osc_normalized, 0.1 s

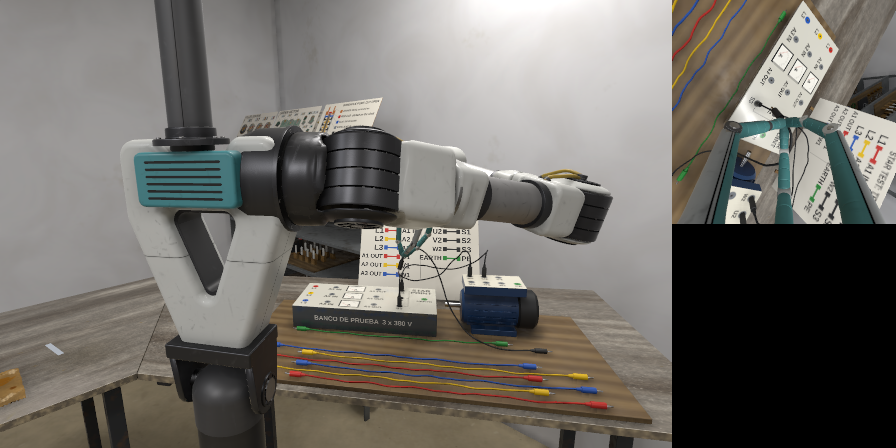R 639 -204 1137, 26 37 -89, 95 8 31, 0, tips 0 -2 199, 3 4 201, -5 3 201. Base. Camera -462 -307 1461, 94 26 -21, 26 -97 -3

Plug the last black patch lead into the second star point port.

[0.029, -0.008, -0.025, -0.037, -0.077, 0.084, 0.30, 0.000, 0.000, 0.000, 0.000, 0.000, 0.000, 0.000, 0.000, 0.000, 0.000, 0.000, 0.000]
